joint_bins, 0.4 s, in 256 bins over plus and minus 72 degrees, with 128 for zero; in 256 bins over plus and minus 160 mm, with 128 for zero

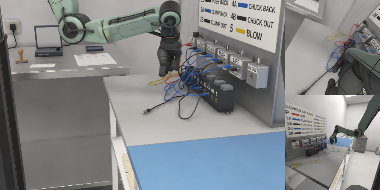R joints 23 15 91 30 -106 -78, 523 -92 123, -13 -10 -99, 42 90 -15, 10, tips 22 36 129, 23 78 131, 8 52 89, -14 48 80. Torso joints 840. Base. Camera 219 -1326 477, 17 93 -32, 98 -18 -1

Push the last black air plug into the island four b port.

123 126 125 113 118 67 22 128 128 128 128 128 128 128 128 128 128 128 128 128 128 128 128
